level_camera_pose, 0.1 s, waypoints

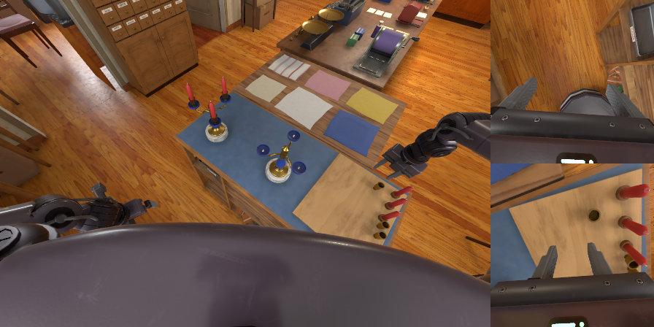R 547 623 310, -1 100 6, 61 6 -79, 47. L -377 618 145, -16 95 26, 86 1 51, 110. Base. Camera 1541, 0 87 48, 100 0 0
R637656327499600506561506421047 L406655286484595526586501551110 B500500500

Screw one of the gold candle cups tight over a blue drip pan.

R643661326500600504552503415047 L405655286
